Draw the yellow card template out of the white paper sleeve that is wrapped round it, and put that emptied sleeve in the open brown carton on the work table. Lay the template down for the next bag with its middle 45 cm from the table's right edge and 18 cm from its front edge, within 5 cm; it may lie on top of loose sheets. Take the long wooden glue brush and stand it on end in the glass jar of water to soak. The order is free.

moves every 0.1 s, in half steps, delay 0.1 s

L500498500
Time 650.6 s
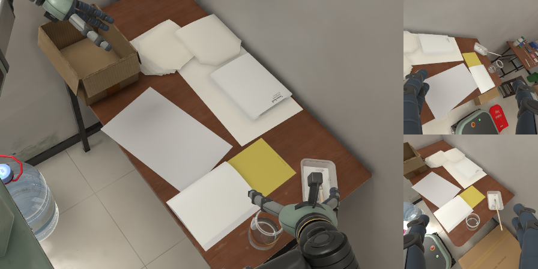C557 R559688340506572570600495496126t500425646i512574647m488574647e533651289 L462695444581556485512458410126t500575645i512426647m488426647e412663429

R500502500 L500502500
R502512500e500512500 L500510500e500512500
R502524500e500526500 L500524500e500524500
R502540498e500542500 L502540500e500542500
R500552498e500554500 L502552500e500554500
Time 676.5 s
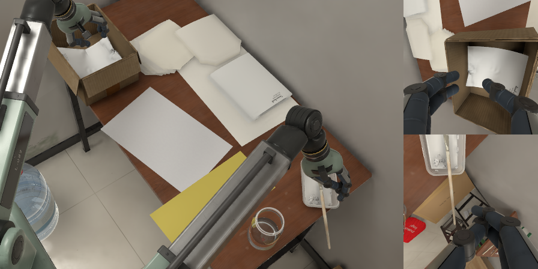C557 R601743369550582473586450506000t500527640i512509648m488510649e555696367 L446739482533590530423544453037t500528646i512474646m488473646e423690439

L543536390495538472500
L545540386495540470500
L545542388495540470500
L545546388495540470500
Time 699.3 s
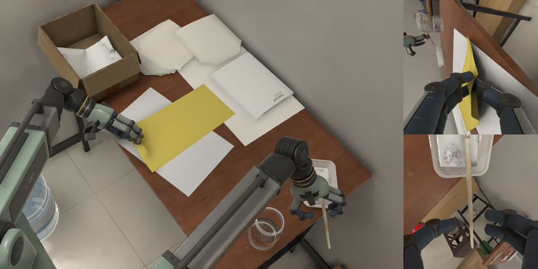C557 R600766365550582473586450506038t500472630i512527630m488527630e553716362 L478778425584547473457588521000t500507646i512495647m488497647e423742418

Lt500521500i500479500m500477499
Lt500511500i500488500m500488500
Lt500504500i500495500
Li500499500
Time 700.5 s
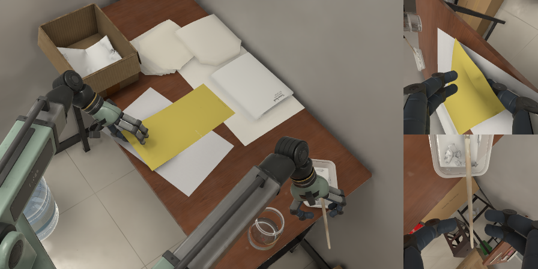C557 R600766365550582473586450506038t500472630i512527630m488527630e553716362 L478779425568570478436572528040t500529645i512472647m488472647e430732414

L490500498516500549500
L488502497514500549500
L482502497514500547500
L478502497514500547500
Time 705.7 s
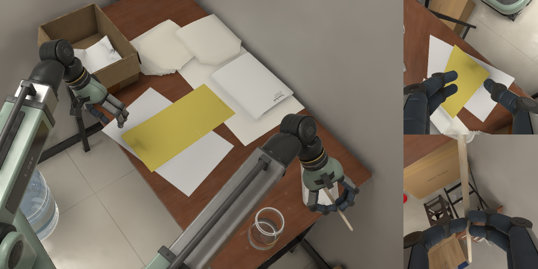C557 R602739358555572458583457536001t500486630i512504631m488504631e552698365 L463757426546587486419548533040t500529645i512472647m488472647e429706410

R455416476456476500500
R451424478456476500500
R449432480458476500500
R445440481458476502500
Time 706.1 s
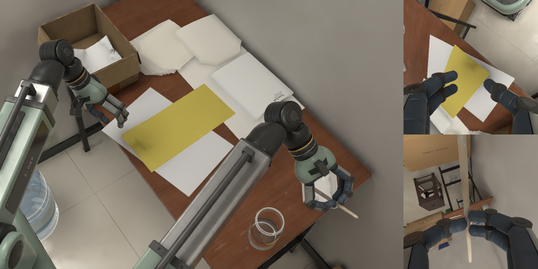C557 R595725355561561450577470556001t500486630i512504631m488504631e543692365 L463757426546587486419548533040t500529645i512472647m488472647e429706410

R443448481456476502500
R441458479456476502500
R441470479458478500500
R447484482466482500500
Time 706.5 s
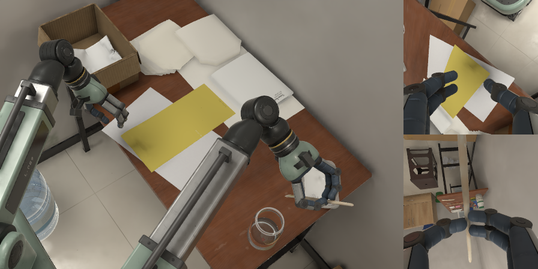C557 R586716352568550446568486572001t500486630i512504631m488504631e531690364 L463757426546587486419548533040t500529645i512472647m488472647e429706410

R457494486474486501500
R472498491484492501500
hold
hold
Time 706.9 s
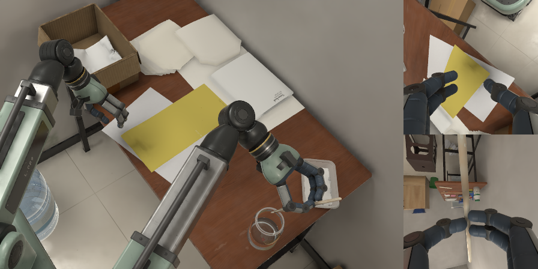C557 R578714349572541445561499579001t500486630i512504631m488504631e522693362 L463757426546587486419548533040t500529645i512472647m488472647e429706410

hold
hold
R500506504498496496500
R498514508496492494500
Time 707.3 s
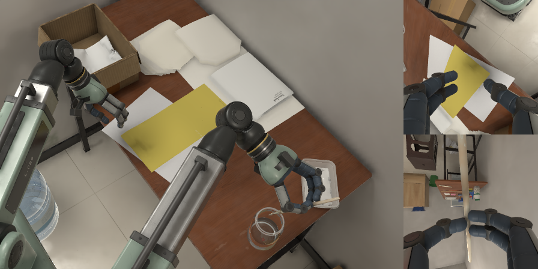C557 R578713349572541444561500579001t500486630i512504631m488504631e521693362 L463757426546587486419548533040t500529645i512472647m488472647e429706410

R495536512494488492500
R491560514492488492500
R489580514
R485592511
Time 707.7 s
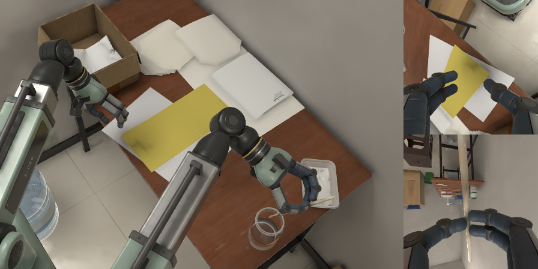C557 R577718351577536447557500582001t500486630i512504631m488504631e518700362 L463757426546587486419548533040t500529645i512472647m488472647e429706410

R485598511
R484600509500498500500
R486592509
R486580507
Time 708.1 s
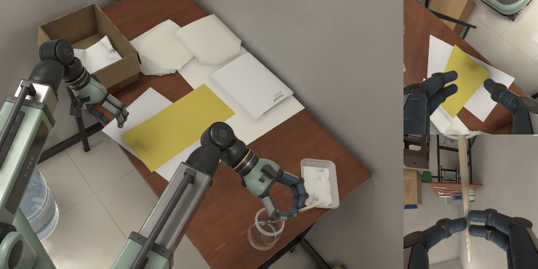C557 R575733353578534448555500583001t500486630i512504631m488504631e516713363 L463757426546587486419548533040t500529645i512472647m488472647e429706410

R488562507
R490546506
R494526504
hold
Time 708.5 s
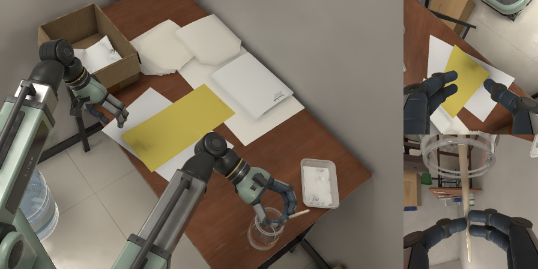C557 R573745354579534448555500584001t500486630i512504631m488504631e514723363 L463757426546587486419548533040t500529645i512472647m488472647e429706410

hold
R500500500
hold
hold
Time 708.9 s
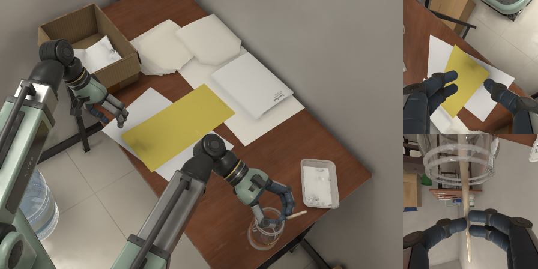C557 R572746355579534448555500584001t500486630i512504631m488504631e513724364 L463757426546587486419548533040t500529645i512472647m488472647e429706410

Rt500504498i500497499m500497498
Rt500501500i500499500m500499500
Rt500498500i500502500m500502500
Rt500495500i500505500m500505500
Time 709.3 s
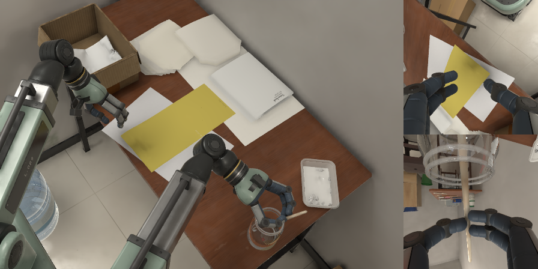C557 R572746355578534448555500584001t500486630i512504631m488504631e513724364 L463757426546587486419548533040t500529645i512472647m488472647e429706410

Rt500489500i500515499m500515499
Rt500494500i500514500m500514500
Rt500498500
hold
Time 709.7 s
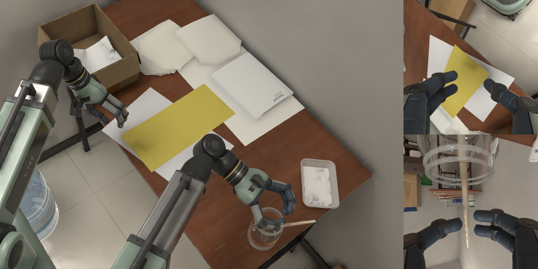C557 R572746355578534448555500584019t500478630i512515631m488514630e513724364 L463757426546587486419548533040t500529645i512472647m488472647e429706410

Ri500501500
hold
R494496504
R483492511
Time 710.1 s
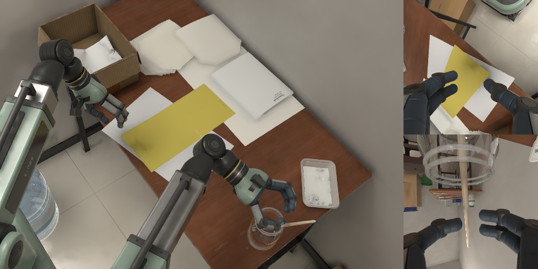C557 R572746355578534448555500584022t500480630i512519631m488519631e513724364 L463757426546587486419548533040t500529645i512472647m488472647e429706410

R465480522
R449464532
R438446537
R436432539
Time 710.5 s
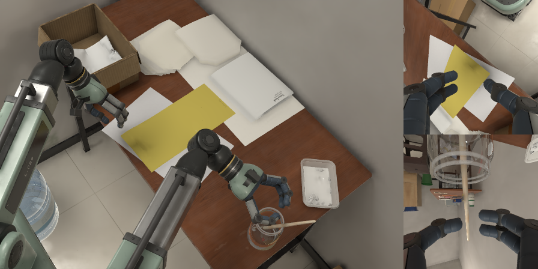C557 R568744358579534448555500584022t500480630i512519631m488519631e510722366 L463757426546587486419548533040t500529645i512472647m488472647e429706410

R444430536
R457438528
R471456519
R484476509
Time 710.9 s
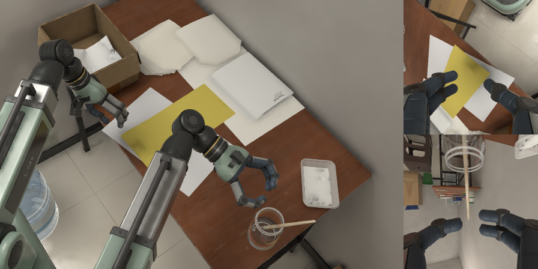C557 R558733364579534449555500584022t500480630i512519631m488519631e501712372 L463757426546587486419548533040t500529645i512472647m488472647e429706410

hold
hold
hold
hold
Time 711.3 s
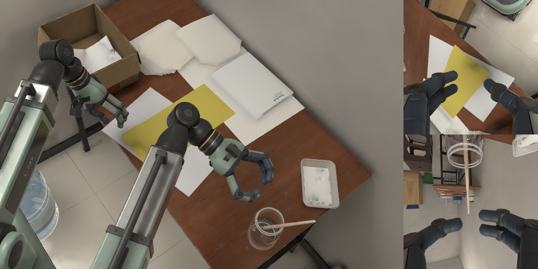C557 R556731365578534448555500584022t500480630i512519631m488519631e500711373 L463757426546587486419548533040t500529645i512472647m488472647e429706410

hold
hold
hold
hold
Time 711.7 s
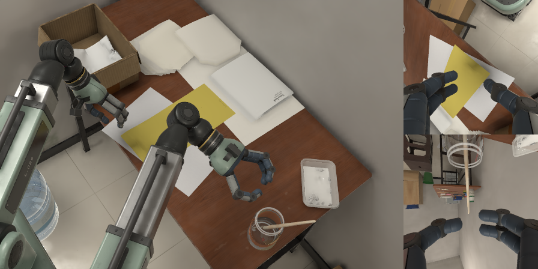C557 R556731365579534448555500584022t500480630i512519631m488519631e500711373 L463757426546587486419548533040t500529645i512472647m488472647e429706410

hold
hold
hold
hold
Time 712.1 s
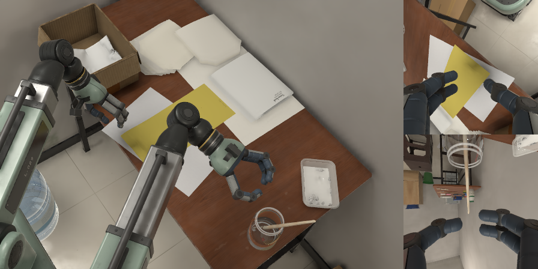C557 R556731365579534448555500584022t500480630i512519631m488519631e500711373 L463757426546587486419548533040t500529645i512472647m488472647e429706410

hold
hold
hold
hold
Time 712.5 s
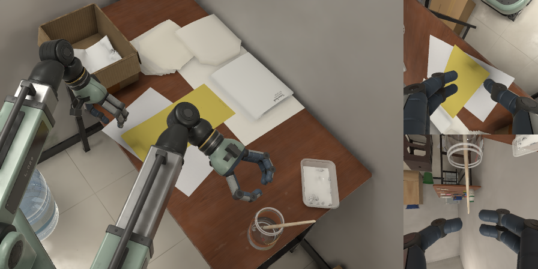C557 R556731365579534448555500584022t500480630i512519631m488519631e500711373 L463757426546587486419548533040t500529645i512472647m488472647e429706410

done
